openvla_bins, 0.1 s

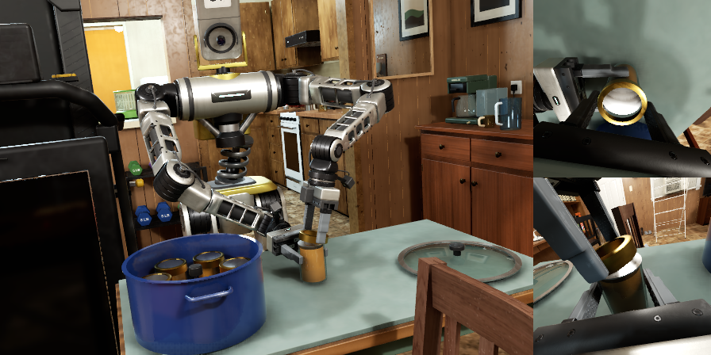R 108 188 1203, 51 28 -81, -86 17 -48, 65. L 114 136 1192, -14 98 12, 33 16 -93, 70. Base. Camera 492, -9 -98 -18

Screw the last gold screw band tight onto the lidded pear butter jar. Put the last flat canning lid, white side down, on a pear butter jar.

128 128 128 128 128 128 139 126 129 127 128 128 125 127 128 128 128
